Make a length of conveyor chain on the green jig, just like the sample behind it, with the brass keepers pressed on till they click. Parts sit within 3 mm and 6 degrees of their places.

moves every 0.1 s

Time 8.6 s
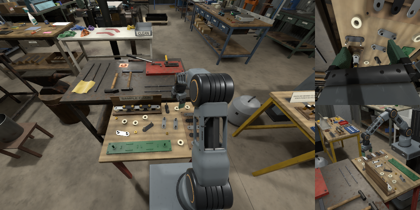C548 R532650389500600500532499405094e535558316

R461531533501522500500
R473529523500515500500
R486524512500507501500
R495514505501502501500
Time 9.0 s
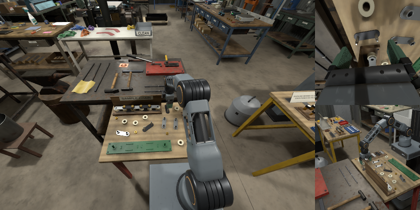C548 R520662399500600499510499401094e529571326

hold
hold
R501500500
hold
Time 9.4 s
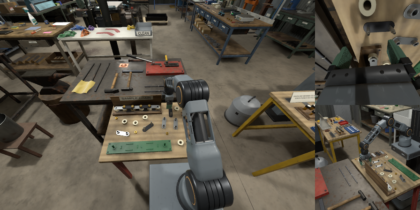C548 R519663400500600500510500401094e529571327

hold
hold
R506500491500504500500
R513500482500507500500
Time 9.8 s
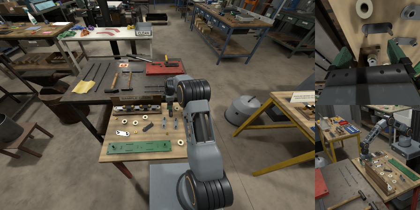C548 R521663397500600500506500400094e530570326

R516499479500508500500
R513500481500508500500
R508500488
hold
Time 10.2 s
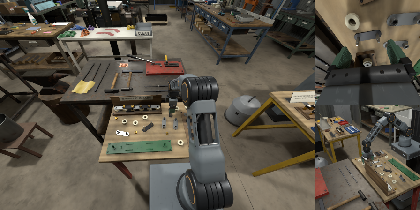C548 R526663391500600500498500400094e532564322

hold
hold
hold
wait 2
R500508500500501500500
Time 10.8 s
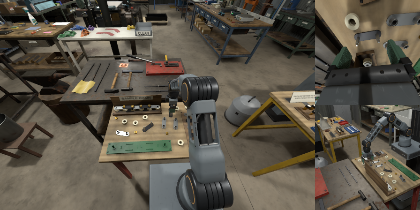C548 R526663391500600500498500400094e532564322

R499517501
R499525501
R500529500
R500523499
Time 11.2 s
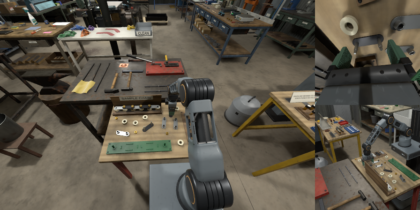C548 R526673391500600500497500400094e532569326

R500514500
hold
R500501500
R500500500500500500467
hold
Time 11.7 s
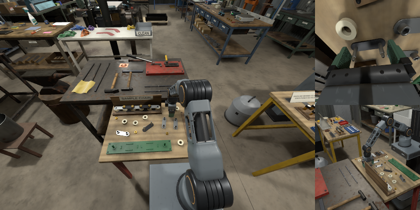C548 R525677391500600500497500400094e532571327

hold
hold
hold
hold
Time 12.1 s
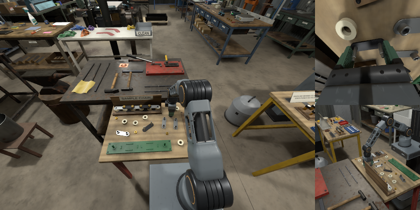C548 R525677391500600500497500400073e532571327

hold
hold
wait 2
R500488500
R500473500
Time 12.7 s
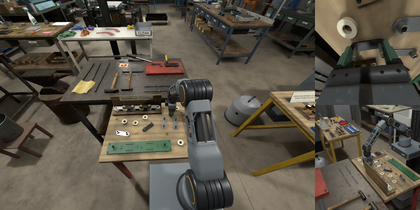C548 R526673391500600500497500400073e532570326

R499456498
R494448494500498500500
R479459480500487500500
R465478464499475500500
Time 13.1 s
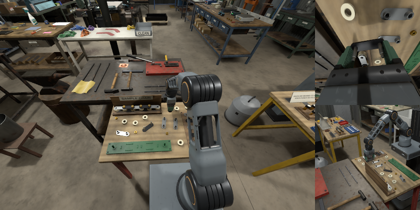C548 R519656385500600500510500401073e530559317

R456492456499469500500
R454497454500468500500
R453500453500468500500
R453500453499469500500
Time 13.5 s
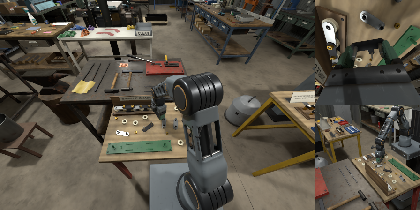C548 R499654365500600501555500416073e523551305

R454500454499469500500
R454500453499468500500
R454500453499469501500
R453500453500468501500
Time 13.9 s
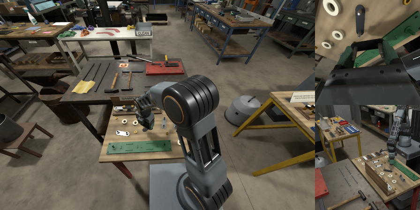C548 R479654345500600500587500450073e516548295

R453500454500468501500
R454500454499469500500
R457505457499470500500
R462511463499473500500
